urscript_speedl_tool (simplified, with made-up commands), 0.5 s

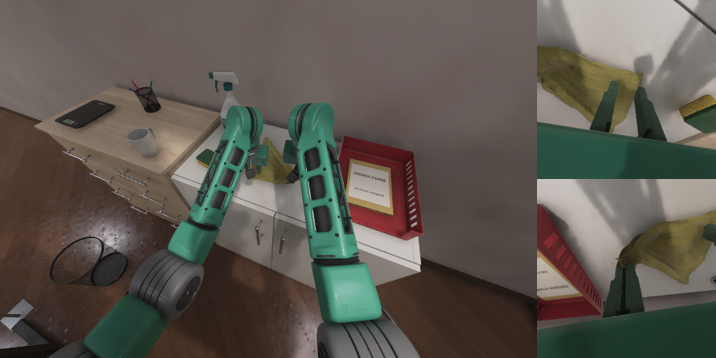R 106 452 389, 7 95 30, -98 0 22, 2. L -53 503 430, 3 98 20, -98 -1 19, 28. Base. Head 23 52. Camera 660, 0 79 62, 100 0 0

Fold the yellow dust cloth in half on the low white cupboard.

right: speedl(in_tool([0.000, 0.000, 0.000, 0.00, 0.00, 0.00]), a=5)
right: rq_move(255)
left: speedl(in_tool([0.007, 0.006, 0.041, 0.01, -0.02, -0.04]), a=5)
left: rq_move(186)
set_base([0.000, 0.000, 0.000])
set_head([0.00, 0.00])
